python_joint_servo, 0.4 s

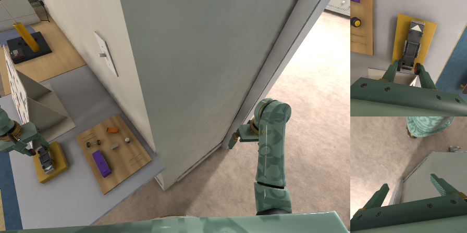R joints 11 -1 11 108 114 152 104, 383 -296 90, 0 0 -100, 0 100 0, 110. L joints 40 65 -56 71 98 -80 60, 417 534 73, 0 0 -100, -58 82 0, 51. Torso joints 393. Base. Camera 121 -3 660, 59 -3 -81, -5 -100 0
right.servo_j([0.197, -0.022, 0.194, 1.886, 1.985, 2.653, 1.823])
right.gripper.move(0.110)
left.servo_j([0.706, 1.135, -0.980, 1.234, 1.716, -1.390, 1.046])
left.gripper.move(0.051)
torso.move(0.393)
base.move(0.000, 0.000, 0.000)

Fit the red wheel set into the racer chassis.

left.servo_j([0.706, 1.104, -0.980, 1.185, 1.705, -1.376, 1.025])
left.gripper.move(0.040)
